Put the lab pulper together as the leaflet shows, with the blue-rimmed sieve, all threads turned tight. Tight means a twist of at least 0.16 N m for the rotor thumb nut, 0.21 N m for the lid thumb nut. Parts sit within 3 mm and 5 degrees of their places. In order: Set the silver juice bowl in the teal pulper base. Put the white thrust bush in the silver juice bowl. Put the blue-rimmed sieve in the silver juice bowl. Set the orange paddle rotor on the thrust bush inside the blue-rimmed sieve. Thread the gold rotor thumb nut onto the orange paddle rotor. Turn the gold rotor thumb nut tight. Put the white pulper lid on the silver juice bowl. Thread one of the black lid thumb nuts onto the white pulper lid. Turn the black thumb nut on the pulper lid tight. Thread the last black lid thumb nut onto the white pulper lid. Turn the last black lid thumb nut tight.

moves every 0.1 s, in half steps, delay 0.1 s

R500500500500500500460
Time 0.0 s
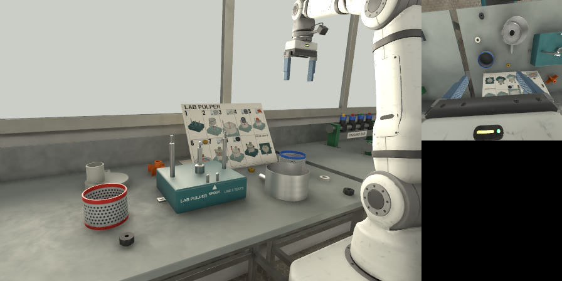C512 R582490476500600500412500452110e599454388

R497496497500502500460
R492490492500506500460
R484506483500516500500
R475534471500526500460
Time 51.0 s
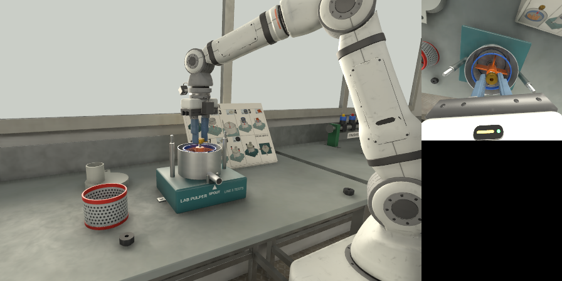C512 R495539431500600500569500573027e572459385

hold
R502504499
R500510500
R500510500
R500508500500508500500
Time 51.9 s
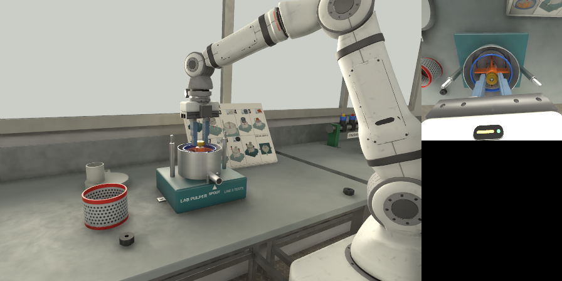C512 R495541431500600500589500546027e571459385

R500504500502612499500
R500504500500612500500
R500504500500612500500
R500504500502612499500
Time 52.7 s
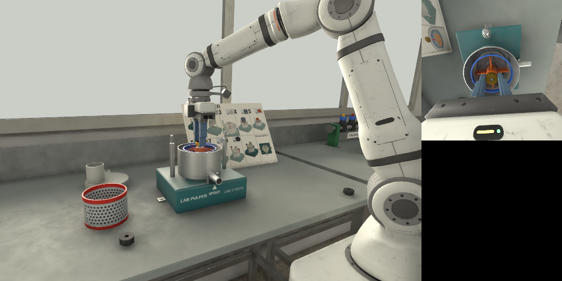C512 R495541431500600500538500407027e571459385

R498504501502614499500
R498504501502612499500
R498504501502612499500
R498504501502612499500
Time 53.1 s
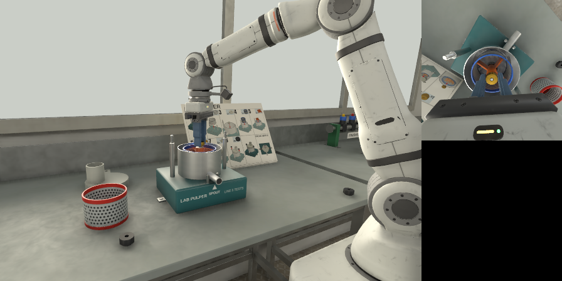C512 R495541431501600500456500410027e571459385

R498504501503612501500
R499504503502612499500
R501504502502612499500
R501504502502612499500
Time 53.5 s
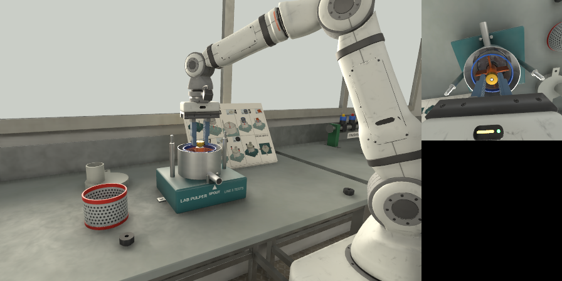C512 R495541431500600500404500472027e571459385

R501504502502612499500
R501504502502614499500
R501504502502614499500
R501504502502612499500
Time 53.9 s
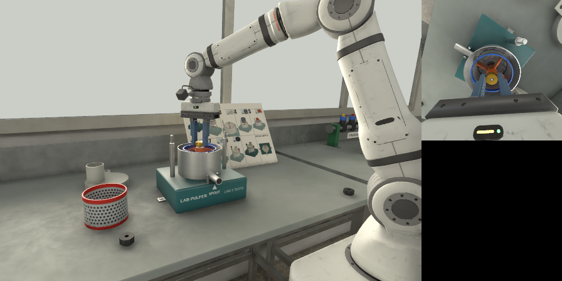C512 R495541431500600500415500552027e571459385

R501504502502612499500
R501504502502612499500
R501504502502612499500
R501504502502604499500
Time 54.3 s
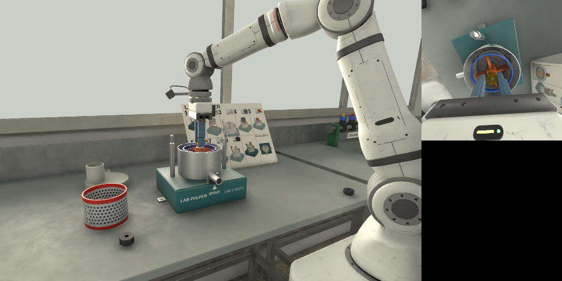C512 R495541431501600500481500598027e571459385

R501504502502566499500
R500504500502526499500
hold
hold
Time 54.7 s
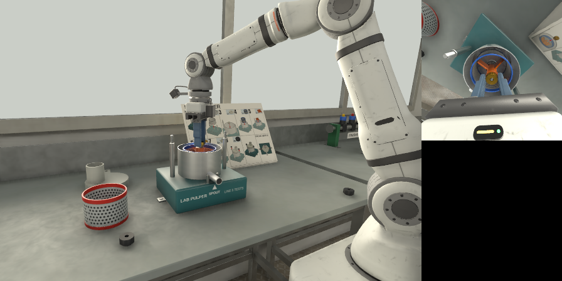C512 R495541431500600500531500595027e571459385

R500504500500500500510
R500504500500500500507
hold
hold
R502500499500492500500
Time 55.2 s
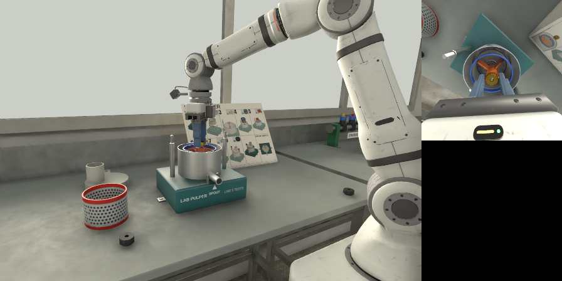C512 R495541431500600500531500595034e571459386

R502498499500450500500
R500498500500406500500
R500498500500386500500
R500498500500382500500
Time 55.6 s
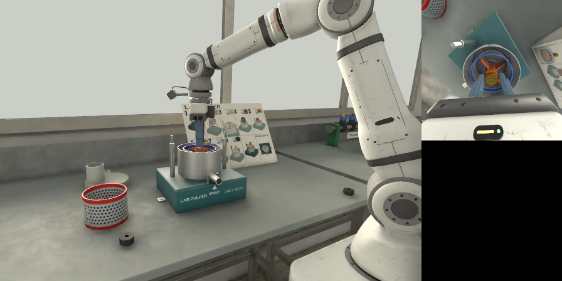C512 R495541431501600500495500600034e571459385

R500500500498380501500
R500500500498380501500
R501500502500382500500
R500498500500382500500
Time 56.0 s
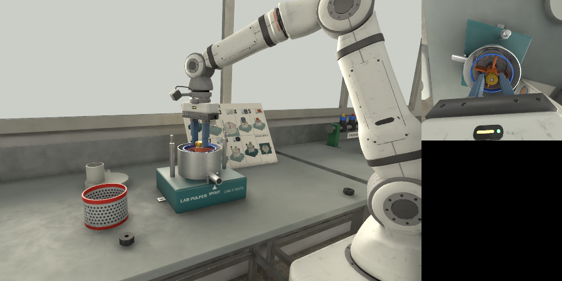C512 R495541431500600500419500559034e572459385

R500500500499380498500
R500500500499380498500
R500500500498382501500
R500498500498382501500
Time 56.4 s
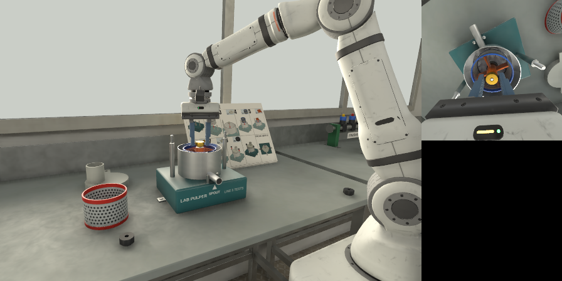C512 R495541431501600500404501474034e571459385

R500498500500380500500
R500500500500380500500
R502500499499382498500
R500500500499382498500
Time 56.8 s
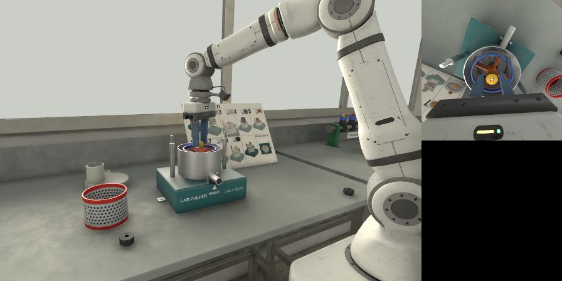C512 R495541431500600500460500408034e572459385

R499498498498380501500
R500498500498380501500
R500498500500382500500
R500500500500390500500
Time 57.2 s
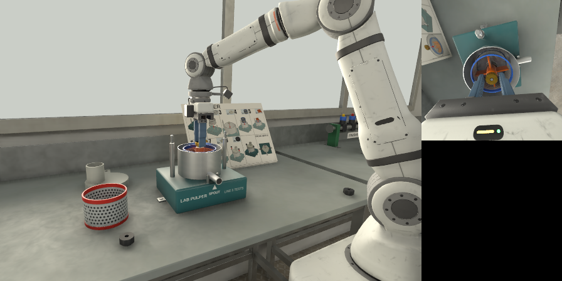C512 R495541431500600500547500412034e572459385

R500500500500430500500
R500500500500474500500
R500500500
hold
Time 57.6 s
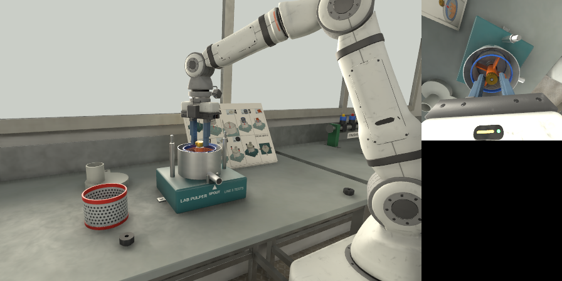C512 R495541431500600500585500448034e571459385

R502498499500502500488
hold
R500500500
hold
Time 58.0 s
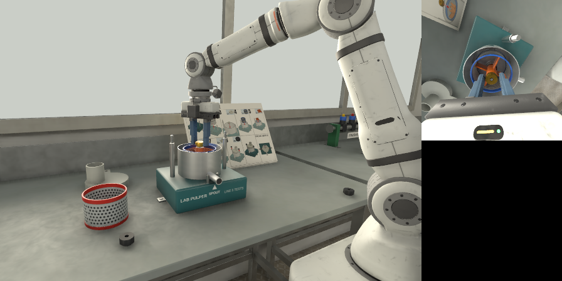C512 R495541431500600500585500447031e572459385

hold
hold
R500500500500508500492
R500500500500550500500
R500500500500594500500
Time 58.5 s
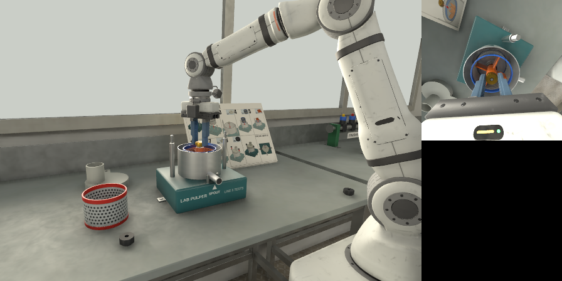C512 R495541431500600500584500445027e571459385

R500500500500614500500
R500500500502618499500
R500500500502620499500
R500500500502620499500
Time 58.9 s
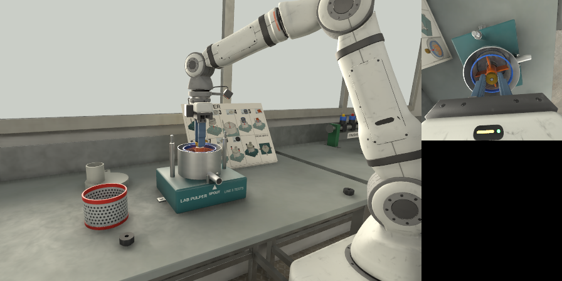C512 R495541431500600500521500402027e571459385

R500500500503618501500
R500500500503618501500
R500500500502620499500
R500500500502620499500
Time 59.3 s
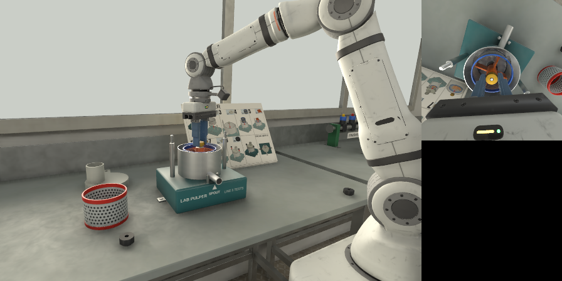C512 R495541431500600500437500422027e572459385

R501500502502620499500
R501500502502618499500
R501500502502618499500
R501500502502620499500
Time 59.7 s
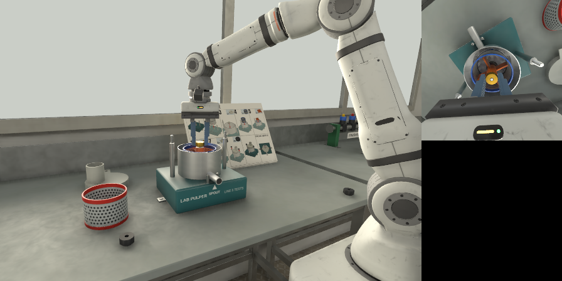C512 R495541431500600500400500501027e572459385

R501500502502620499500
R501500502502620499500
R501500502502620499500
R501500502502618499500
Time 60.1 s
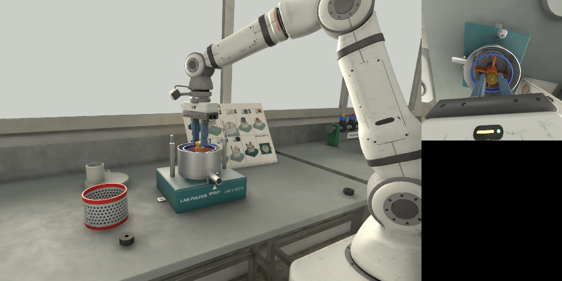C512 R495541431500600500439500579027e572459385

R501500502502618499500
R500500500502612499500
R500500500500570500500
R500500500500524500500
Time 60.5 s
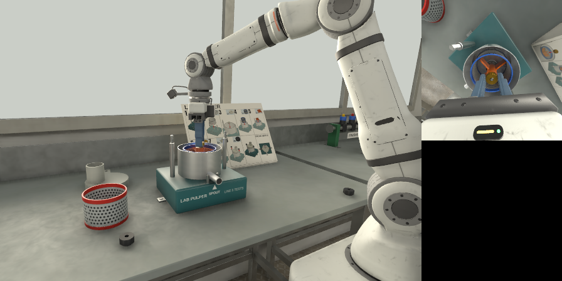C512 R495541431501600500521500598027e571459385

hold
hold
R500500500500500500510
R500500500500500500507
hold
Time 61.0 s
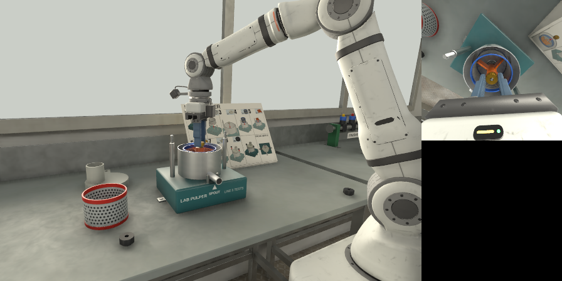C512 R495541431500600500531500595027e571459385

hold
R502500499500474500500
R502500499500426500500
R500500500500392500500
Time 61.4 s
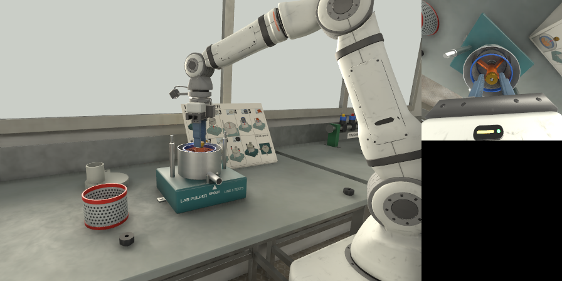C512 R495541431501600500524500597034e571459385

R500500500500382500500
R500500500500382500500
R500500500498382501500
R500500500498380501500
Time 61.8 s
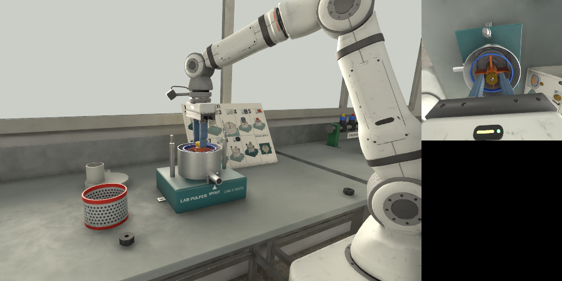C512 R495541431500600500444500583034e572459385

R500500500500380500500
R500498500500382500500
R500498500499382498500
R500500500499380498500
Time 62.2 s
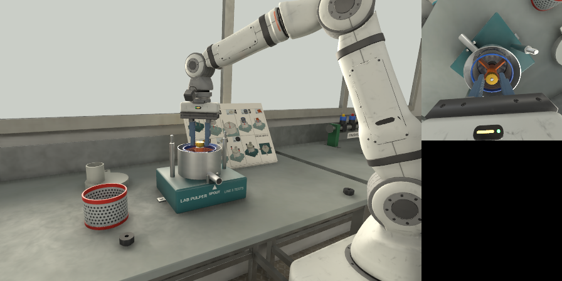C512 R495541431500600500400500508034e572459385

R500500500498380501500
R500500500498382501500
R500500500500382500500
R500500500500380500500
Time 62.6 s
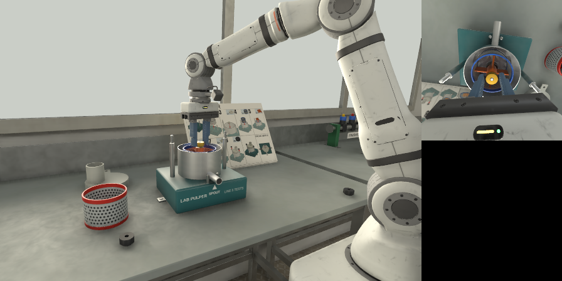C512 R495541431500600500432500427034e572459385

R502500499499380498500
R500500500499382498500
R500500500498382501500
R500498500498380501500
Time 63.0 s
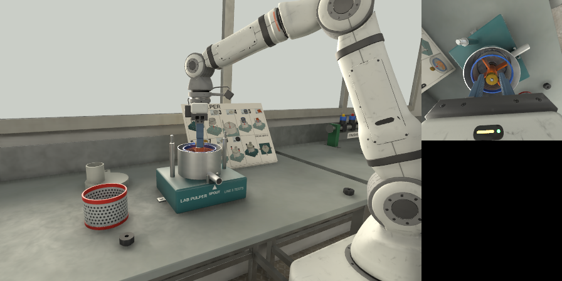C512 R495541431501600500514500401034e571459385

R500498500500380500500
R500500500500408500500
R500500500500456500500
R500500500500488500500
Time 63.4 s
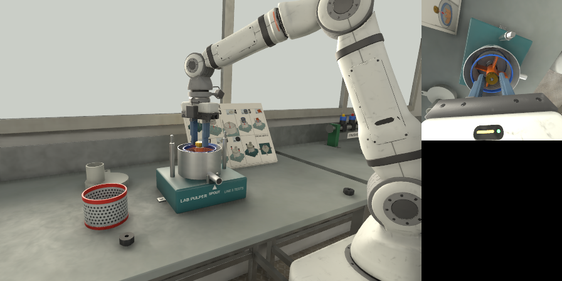C512 R495541431501600500582500443034e571459385

R500500500
hold
R502498499500502500488
hold
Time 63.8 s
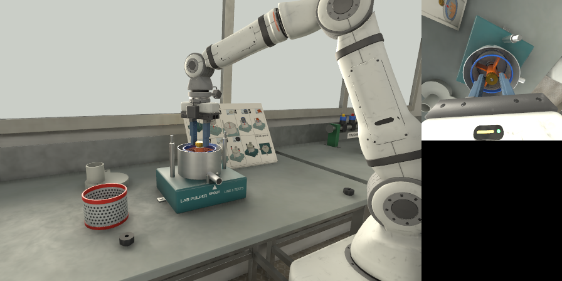C512 R495541431501600500585499448034e571459385

R500500500500500500500
hold
hold
hold
